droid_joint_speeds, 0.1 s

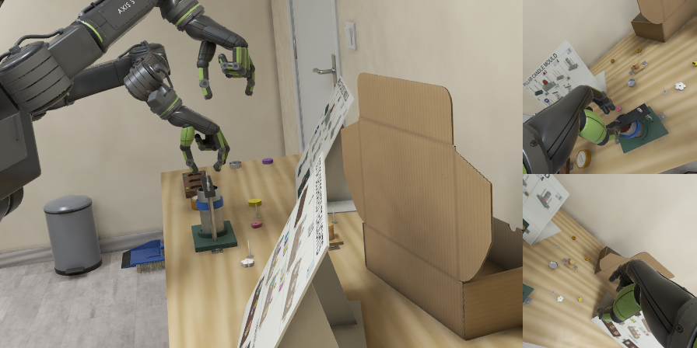R joints 108 18 -75 73 73 -91 38, 583 -59 351, -1 -11 -99, 97 22 -3, 39, tips 15 10 125, 15 83 125, 6 44 74, -10 41 66, -22 39 59. L joints 100 38 -95 118 60 -92 97, 478 130 165, 1 0 -100, -96 -30 -1, 33, tips 15 -23 125, 24 -71 126, 7 -70 125, -10 -41 65, -21 -40 59. Torso joints 390. Base. Camera 829 -1318 525, -15 95 -25, 99 13 -10

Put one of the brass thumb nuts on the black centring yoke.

[0.00, 0.00, 0.00, 0.01, 0.00, 0.00, 0.00, 0.59, 0.000, 0.000, 0.000, 0.000, 0.000, 0.000, 0.000, 0.000, 0.000, 0.000, 0.000, 0.000, 0.000, 0.000, 0.000, 0.00, 0.00, 0.00, -0.01, 0.00, 0.01, -0.02, 0.65, 0.000, 0.016, 0.000, 0.000, 0.000, 0.000, 0.000, -0.021, 0.000, 0.000, 0.000, 0.000, 0.000, 0.000, 0.000, 0.000, 0.000, 0.000, 0.00]
